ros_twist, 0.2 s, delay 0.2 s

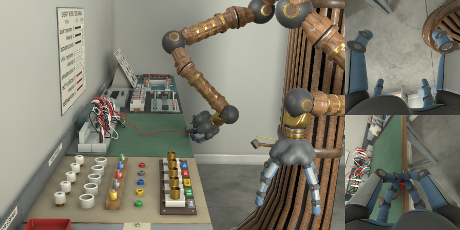R 393 -145 11, 50 -71 -50, -14 50 -86, 8, tips 0 -12 174, 14 -1 175, 2 15 176, -15 -4 175. L 158 598 51, 0 0 -100, 45 -89 0, 195, tips 0 110 179, 110 0 179, 0 -110 179, -110 0 179. Base. Camera 550 1700 576, -3 -97 -25, -100 3 3

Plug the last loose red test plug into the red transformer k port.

right_twist: {linear: {x: 0.008, y: 0.011, z: 0.082}, angular: {x: 0.00, y: 0.00, z: 0.00}}
right_gripper: {position: 0.000}
right_thumb: {thumb_x: 0.000, thumb_y: 0.000, thumb_z: 0.000}
right_index: {index_x: 0.000, index_y: 0.000, index_z: 0.000}
right_middle: {middle_x: 0.000, middle_y: 0.000, middle_z: 0.000}
right_ring: {ring_x: 0.000, ring_y: 0.000, ring_z: 0.000}
left_twist: {linear: {x: 0.000, y: 0.000, z: 0.000}, angular: {x: 0.00, y: 0.00, z: 0.00}}
left_gripper: {position: 0.195}
left_thumb: {thumb_x: 0.000, thumb_y: 0.000, thumb_z: 0.000}
left_index: {index_x: 0.000, index_y: 0.000, index_z: 0.000}
left_middle: {middle_x: 0.000, middle_y: 0.000, middle_z: 0.000}
left_ring: {ring_x: 0.000, ring_y: 0.000, ring_z: 0.000}
cmd_vel: {linear: {x: 0.000, y: 0.000}, angular: {z: 0.00}}
